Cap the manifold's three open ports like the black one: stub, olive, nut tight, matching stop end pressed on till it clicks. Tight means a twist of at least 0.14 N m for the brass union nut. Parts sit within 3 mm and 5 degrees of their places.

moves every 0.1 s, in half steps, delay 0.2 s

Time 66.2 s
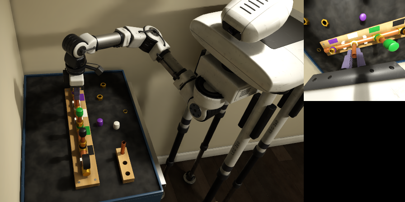C543 R457702454499600500524500403013e522664514

R500502500500500500530
R498500499
hold
hold
hold
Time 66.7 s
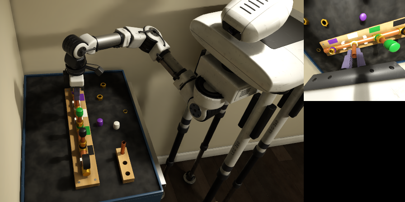C543 R457702454499600500524500403033e522664514

hold
hold
hold
R507486503500492500500
R519476506500484500500
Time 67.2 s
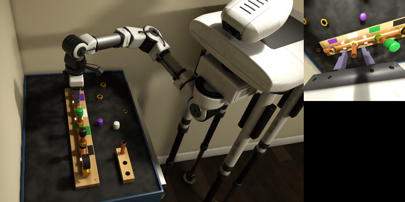C543 R457702454499600500524500403043e522664514

R546492515500478500500
R570516520500474500500
R583532525500472500500
R587536525500470500500e567510554
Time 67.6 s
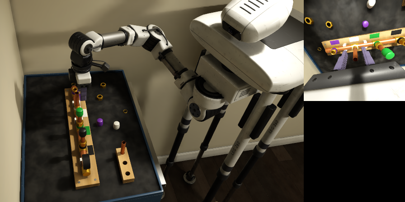C543 R466701456499600500539500408043e528665520

R589538526500470500500e575498548
R591536527501470498500e574510546
R591538527499470497500e570528544
R589538526499472497500e569538542
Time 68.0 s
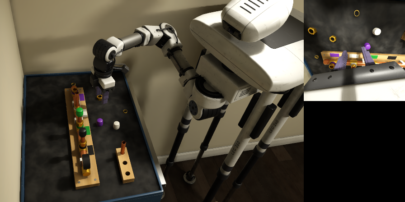C543 R485709462498600500558501419043e543667531

R583538525500472500500
R573536522500474500500
R548536514501480498500
R524532505501486498500
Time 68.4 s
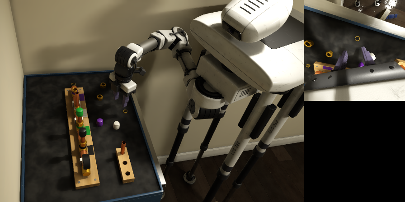C543 R503717468498600499574501433043e558676539

R506520500
R502506501
hold
hold
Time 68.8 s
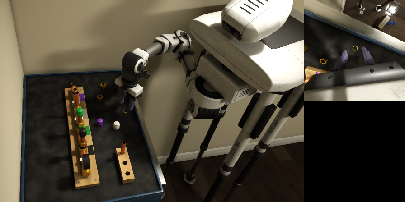C543 R506722469499600500578501437043e560679540

R497516497
R497534492
R498538495
R501532498
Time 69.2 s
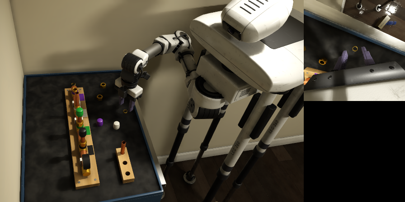C543 R506727468499600500578500437043e559680540

R501518498
hold
hold
R500500500500500500460
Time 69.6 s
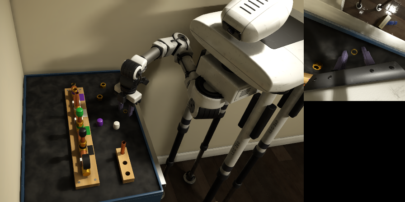C543 R506730467499600500578500437043e559683541

R500500500500500500460
R500500500500500500460
hold
hold
R500500500500500500472
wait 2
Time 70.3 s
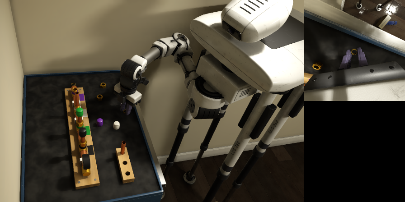C543 R506730467499600500578500437017e559682541

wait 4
R499482502500494500500
R497460501500488500500
R492436499500482500500e498450490
R484420496500476500500e494432484
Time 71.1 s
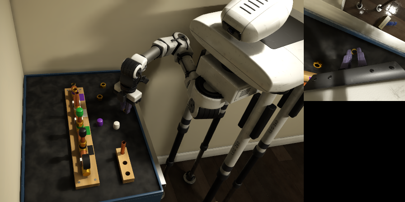C543 R505724468499600500582500442017e559681540

R467414491500470500500e474442479
R452416486500468500500
R434428481500468500500
R420442478500468500500
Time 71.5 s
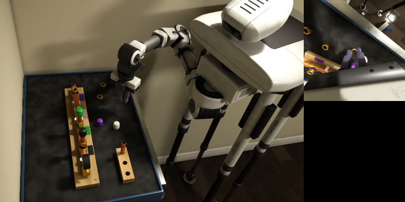C543 R497705465499600499592501462017e553669536

R412456477500470500500
R409464475500472500500
R407468474502474501500
R407470474502474501500
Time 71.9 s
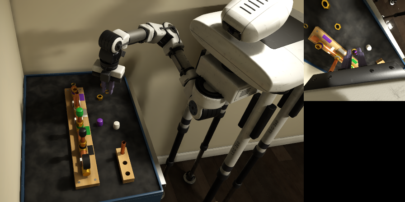C543 R480696460500600499598500481017e537665526

R409474475499474502500
R417478476499476502500
R443498485501480503500
R469516491501484503500e486498486
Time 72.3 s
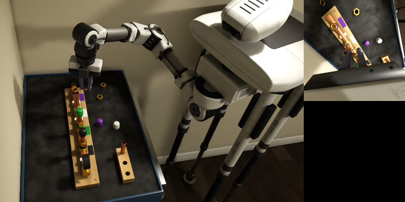C543 R461690455500600499600500500017e523663514

R487516499e501494498
R497506501500498500500e503494499
R500502500
hold
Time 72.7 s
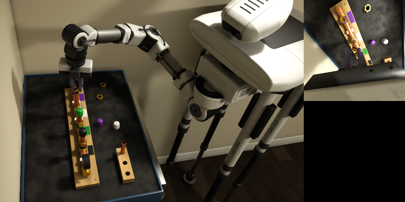C543 R457692454499600500600501507017e521662512

R500502500
R500510500
R500518500
R500520500
R500518500
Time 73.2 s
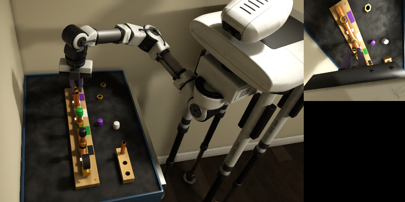C543 R457694454499600500600501507017e521663512

R501512498
hold
hold
hold
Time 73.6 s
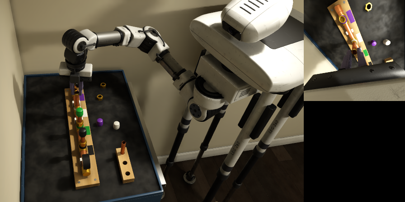C543 R457697453499600500600501507017e521664513

R498512499
R498528499
R500544500
R500552500
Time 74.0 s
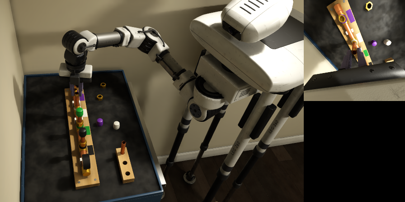C543 R457701453499600500600501507017e521666513

R500548500
R500538500
R500528500
R500518500500500500526
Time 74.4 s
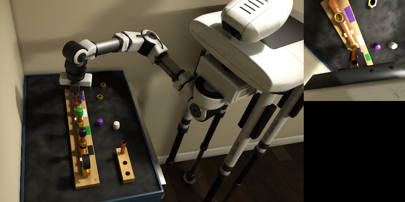C543 R457711453499600500600501507017e521671515

R498510499
hold
hold
hold
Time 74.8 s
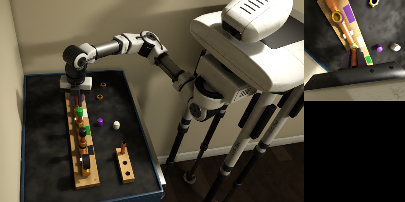C543 R457712453499600500600501507029e520672516

R502500501
hold
R500500500
hold
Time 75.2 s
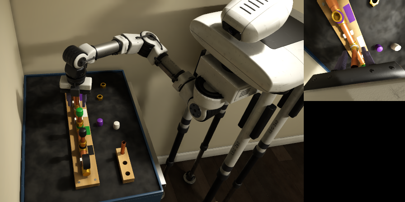C543 R457713453499600500600501507043e521672516

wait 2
R500484500500496500500
R500462500500492500500
R500438500500486500500
R501422503500480500500
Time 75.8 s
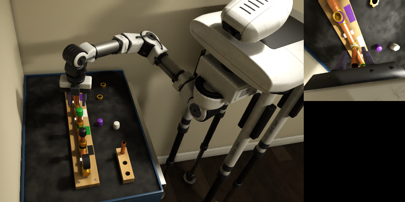C543 R457709453499600500599501510043e520670515

R508416512500474500500
R515420526500470500500
R527446546500468500500e541464521
R538476561500466500500e556474538
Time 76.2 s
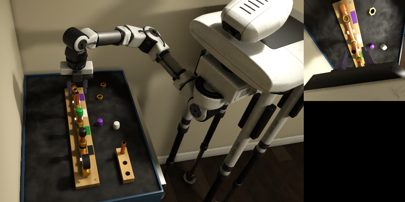C543 R459690457499600500595501532043e522663514

R546508571500470500500
R547532574500474500500e568514556
R543548570500474500500e572512551
R539558564500474500500e563526548
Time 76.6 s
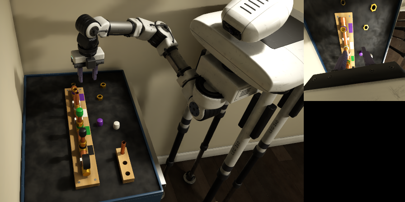C543 R469693473498600500586501552043e536662524

R532572552500474500500e555528540
R526582541501474498500e549518529
R519584527501474498500e532528522
R511580515500478500500
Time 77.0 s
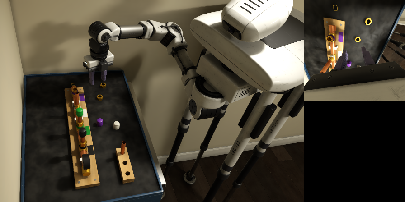C543 R475709484499600500573501568043e548667533

R504562506500484500500
R501542503500490500500
R500522500
hold
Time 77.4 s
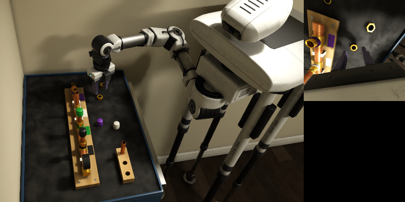C543 R476721485499600500565501576043e550674536

hold
hold
R499514497
R498530495500502500500
R500538496
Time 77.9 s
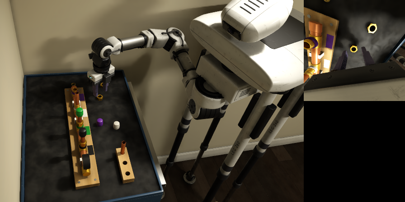C543 R476722485499600500566501576043e550675536

R501534498
R500520500
R500506500
hold
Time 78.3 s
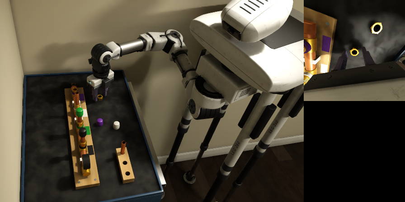C543 R476729484499600500566501575043e550678537

R500500500500500500460
R500500500500500500460
R500500500500500500460
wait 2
R500500500500500500471
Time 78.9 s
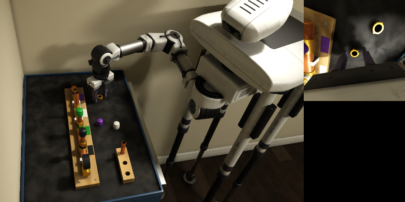C543 R476730484499600500566501575029e550678537

hold
hold
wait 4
R500482500500494500500
R500460500500486500500
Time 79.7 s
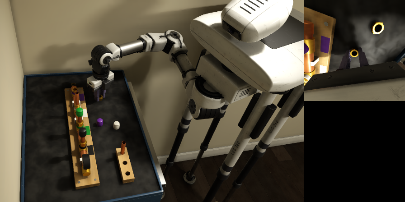C543 R476730484499600500566501575023e550678537

R499438497500476500500
R496424494500468500500
R492422488500466500500
R489426480500466500500
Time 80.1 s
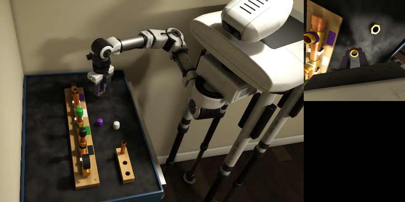C543 R475715483499600500550501587023e549673536

R482432471500466500500
R476436464500466500500
R469444455500464500500
R466452447500464500500
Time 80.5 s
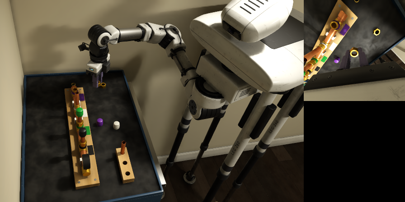C543 R471700476499600499526501597023e542667531

R461460438502466501500
R457464432502466501500
R455466431500466500500
R457474437500468500500
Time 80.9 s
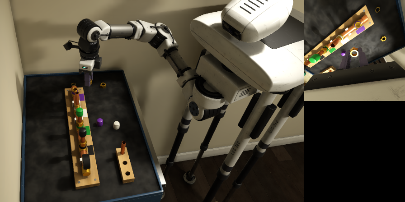C543 R464692464499600500502500600023e529663520

R471496455500472500500
R485514474499480502500
R494514489499490502500
R499506497500496500500
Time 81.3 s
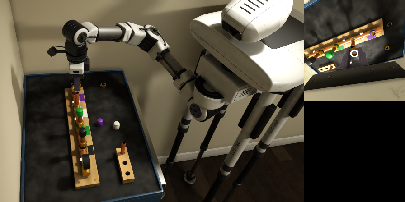C543 R457691454499600500481500598023e520663512

hold
hold
R501510503
R501520503
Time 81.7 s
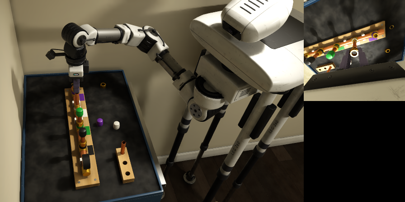C543 R457691453499600500480500598023e520663512

R500522500
R500520500
R500520500
R500520500
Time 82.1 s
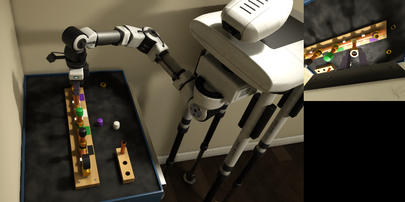C543 R457696454499600500480500598023e520665513

R500518500
R500516500e503500503
R500510500
hold
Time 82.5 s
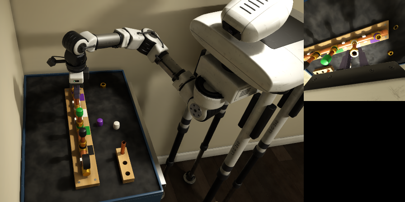C543 R457700454499600500480500598023e520667514

hold
hold
R500518500
R500538500
R500548500
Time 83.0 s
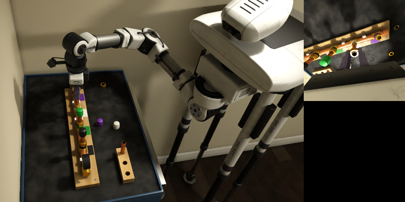C543 R457703454499600500480500598023e520667514

R502548501
R502538501
R499526502
R500512500
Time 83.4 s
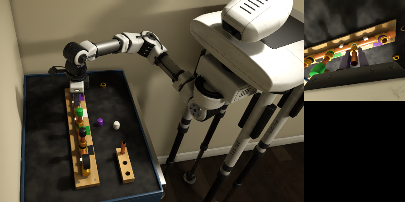C543 R457711454499600500480500598023e521672516

R500504500
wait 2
R500502500500516500500
R500502500500536500500
R500502500500564500500
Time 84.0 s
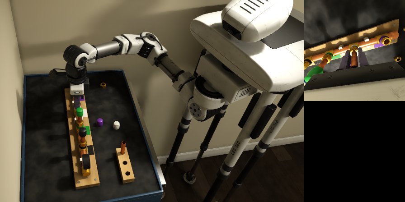C543 R457712454499600500481500598023e521673516

R500502500500590500500
R500502500500604500500
R500502500500606500500
R500502500500604500500
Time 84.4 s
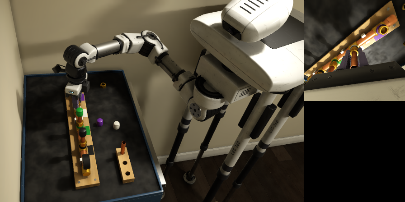C543 R457712454499600499535501594023e522669516

R500502500500604500500
R500502500500604500500
R500502500500604500500
R500502500500606500500
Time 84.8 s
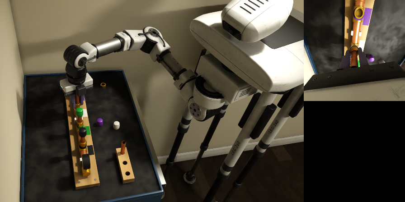C543 R457713454499600500591501541023e523664516

R502502501500606500500e503494499
R502502501500604500500
R502502501500604500500e500500500
R502502501500604500500e497506501
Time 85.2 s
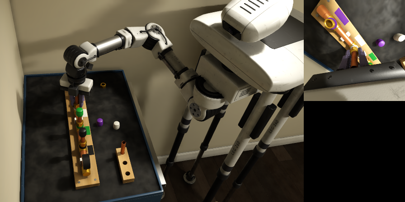C543 R457713454499600500590501455023e524661515

R502502501500604500500
R502502501500606500500e499506502
R502502501500606500500
R502502501500604500500e500498500
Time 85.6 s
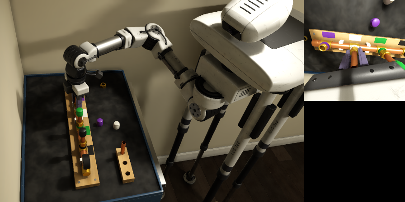C543 R457713454499600500531500405023e524661515

R502502501500604500500e497508503
R502502501500604500500
R502502501500604500500e500502500
R502502501500604500500e499508502
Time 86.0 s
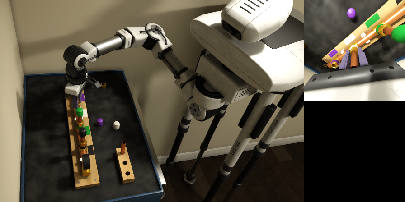C543 R457713454499600500464499407023e524661515

R502502501500604500500
R500502500500606500500e499504502
R500502500500606500500e498508504
R501502498500604500500
